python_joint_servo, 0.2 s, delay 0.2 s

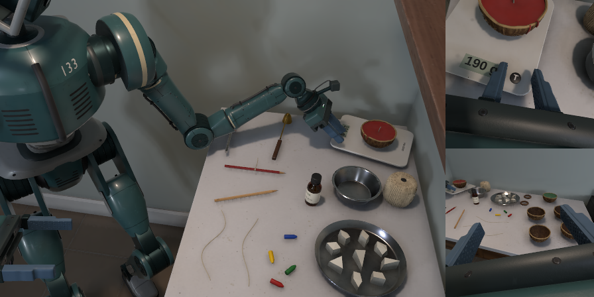R joints 8 22 2 134 -104 64 -42, 418 -102 255, 51 85 -12, 84 -47 27, 110. L joints 11 22 66 92 22 -74 151, 336 712 47, 59 45 -67, 60 -80 0, 36. Torso joints 322. Camera 917 -108 849, -61 42 -67, 57 82 0
right.servo_j([0.147, 0.386, 0.030, 2.336, -1.809, 1.125, -0.739])
right.gripper.move(0.110)
left.servo_j([0.189, 0.377, 1.151, 1.611, 0.379, -1.298, 2.636])
left.gripper.move(0.036)
torso.move(0.322)

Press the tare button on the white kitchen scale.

left.servo_j([0.191, 0.378, 1.151, 1.603, 0.379, -1.294, 2.635])
left.gripper.move(0.000)
